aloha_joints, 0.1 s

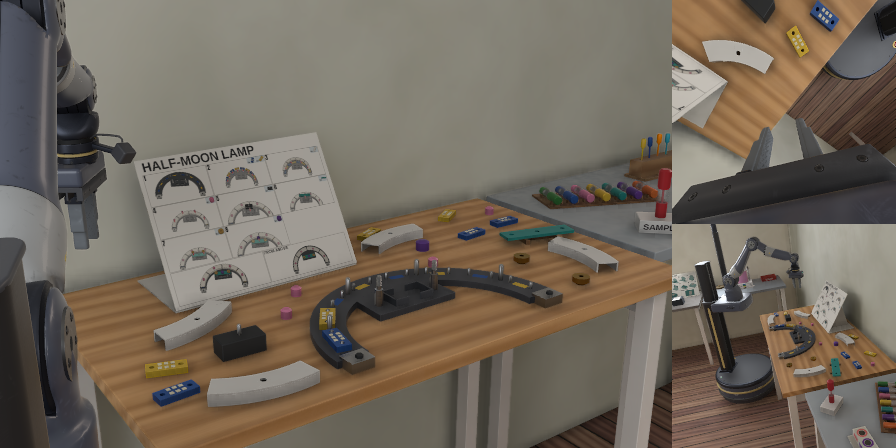R joints 2 48 61 0 71 103, 622 -16 193, 1 -1 -100, -97 24 -1, 35. Torso joints 580. Base. Camera -618 -161 612, 93 -18 -32, -20 -98 -1
[0.027, 0.835, 1.059, -0.006, 1.239, 1.789, 0.32, 0.580, 0.000, 0.000, 0.000]

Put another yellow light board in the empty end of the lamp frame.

[0.027, 0.836, 1.059, -0.006, 1.239, 1.789, 0.32, 0.581, 0.001, -0.003, 0.002]
